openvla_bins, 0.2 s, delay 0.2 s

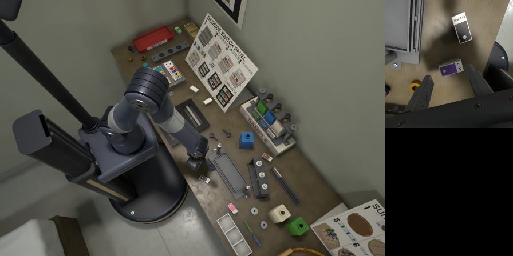R 26 157 1083, 3 41 91, -52 78 -34, 57. Base. Camera 1122, -3 -41 -91

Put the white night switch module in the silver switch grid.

127 132 138 128 128 128 132 128 128 128
